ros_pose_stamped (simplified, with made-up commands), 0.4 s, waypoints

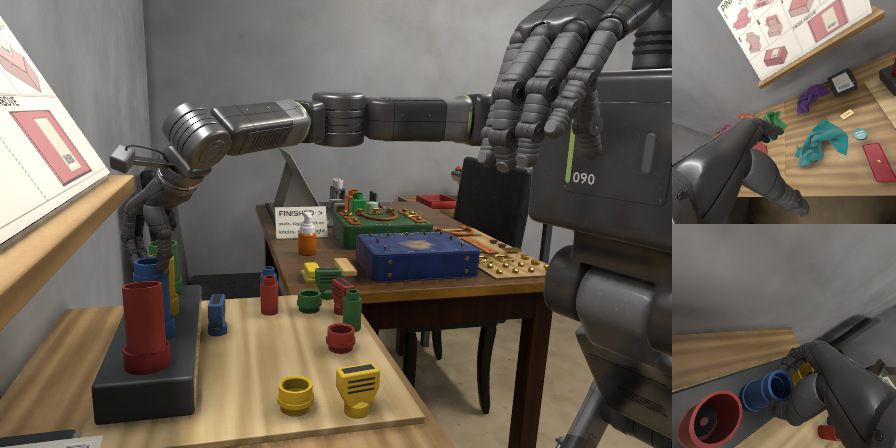R 643 -383 196, 0 0 -100, 34 -94 0, 40, tips 15 18 124, 24 73 125, 6 73 125, -10 43 56, -22 42 51. L 467 161 406, 0 0 -100, -100 0 0, 96, tips 15 12 123, 21 -106 124, 4 -106 125, -13 -107 122, -28 -104 102. Base. Camera 821 406 434, -54 -81 -22, -84 55 2
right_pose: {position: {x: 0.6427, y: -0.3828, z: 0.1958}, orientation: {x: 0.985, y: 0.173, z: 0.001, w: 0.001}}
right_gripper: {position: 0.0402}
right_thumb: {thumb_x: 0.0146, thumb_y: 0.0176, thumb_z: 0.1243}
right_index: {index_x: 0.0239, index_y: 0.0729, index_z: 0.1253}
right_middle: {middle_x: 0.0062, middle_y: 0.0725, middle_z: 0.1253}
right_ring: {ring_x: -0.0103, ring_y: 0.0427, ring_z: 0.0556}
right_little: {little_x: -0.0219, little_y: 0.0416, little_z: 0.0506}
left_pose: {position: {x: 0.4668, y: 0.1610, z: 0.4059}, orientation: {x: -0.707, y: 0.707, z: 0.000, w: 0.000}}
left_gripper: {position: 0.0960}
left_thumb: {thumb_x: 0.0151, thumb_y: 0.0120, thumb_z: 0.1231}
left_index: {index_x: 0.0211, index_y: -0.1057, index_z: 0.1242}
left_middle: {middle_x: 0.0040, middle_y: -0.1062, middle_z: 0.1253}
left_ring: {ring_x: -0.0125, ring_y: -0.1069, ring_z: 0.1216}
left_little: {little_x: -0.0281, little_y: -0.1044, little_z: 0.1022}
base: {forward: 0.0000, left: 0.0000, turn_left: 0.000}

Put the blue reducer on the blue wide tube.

right_pose: {position: {x: 0.6431, y: -0.3834, z: 0.1954}, orientation: {x: 0.985, y: 0.171, z: -0.001, w: 0.000}}
right_gripper: {position: 0.0447}
right_thumb: {thumb_x: 0.0149, thumb_y: 0.0149, thumb_z: 0.1243}
right_index: {index_x: 0.0239, index_y: 0.0756, index_z: 0.1252}
right_middle: {middle_x: 0.0063, middle_y: 0.0743, middle_z: 0.1254}
right_ring: {ring_x: -0.0107, ring_y: 0.0422, ring_z: 0.0561}
right_little: {little_x: -0.0212, little_y: 0.0408, little_z: 0.0511}
left_pose: {position: {x: 0.4677, y: 0.1602, z: 0.4056}, orientation: {x: -0.707, y: 0.707, z: 0.001, w: 0.000}}
base: {forward: -0.0008, left: 0.0000, turn_left: 0.000}
